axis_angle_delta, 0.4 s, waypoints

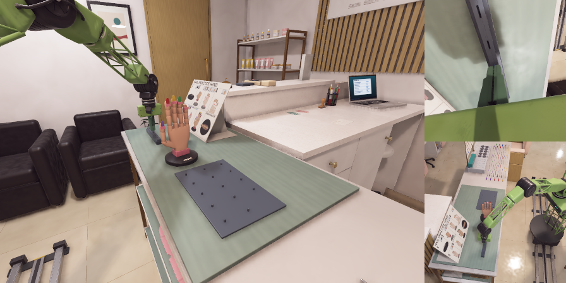R 1040 276 47, 0 0 -100, -88 48 0, 1. Base. Camera 399 -492 362, 79 49 -37, 52 -85 -3

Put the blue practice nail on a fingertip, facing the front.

position: 0.0 -0.2 1.7; rotation: 0.02 0.06 1.00 0.5; gripper: 0.0
base: 0.0 0.0 0.0
